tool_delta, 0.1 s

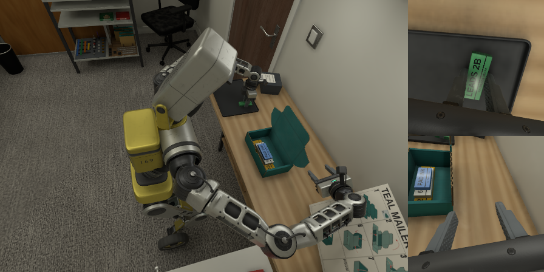R 518 767 407, -1 53 85, 91 -35 23, 60. L 305 900 901, 0 100 0, 11 0 -99, 26. Base. Camera 919, 6 81 59, 100 -7 0

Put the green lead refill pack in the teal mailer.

L500501487500500501490 B500500500
